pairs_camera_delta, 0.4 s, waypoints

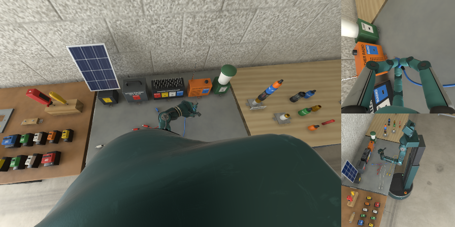R 149 -33 799, 61 -7 79, -57 66 49, 5, tips 0 -9 150, 11 6 150, -9 5 151. Base. Head -25 64. Camera 786, 0 -44 -90

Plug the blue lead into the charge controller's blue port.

position x=-33 y=-17 z=+8 rotation rx=+0.0 ry=-1.4 rz=-3.3 grip=+9 thumb thumb_x=+0 thumb_y=+3 thumb_z=-1 index index_x=-31 index_y=-7 index_z=-22 middle middle_x=+32 middle_y=-8 middle_z=-24 | base forward=-12 left=+0 turn_left=-3.3
